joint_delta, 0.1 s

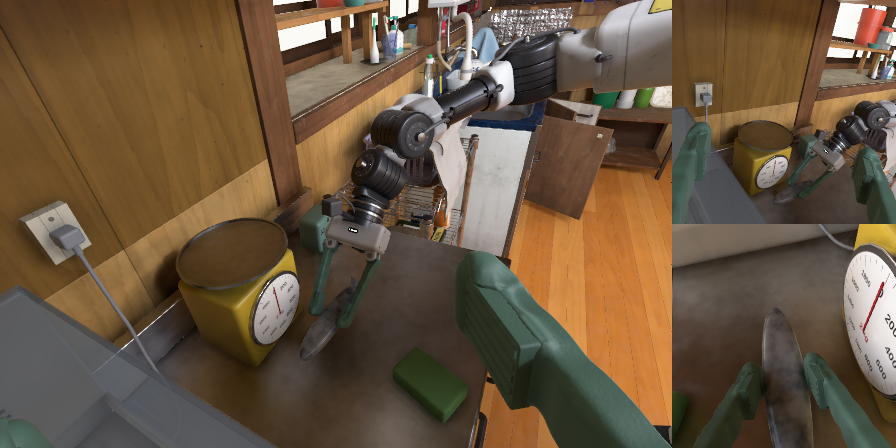R joints 108 11 -95 69 -36 15 -118, 652 116 72, 3 74 -67, 100 -4 0, 37. L joints 18 52 61 138 -64 18 -91, 470 393 419, 76 -64 -14, -64 -77 1, 124. Torso joints 408. Camera 424 431 513, 44 -70 -56, -87 -48 -8

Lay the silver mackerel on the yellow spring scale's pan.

R503502502505498499503495 L500500501500500500500500
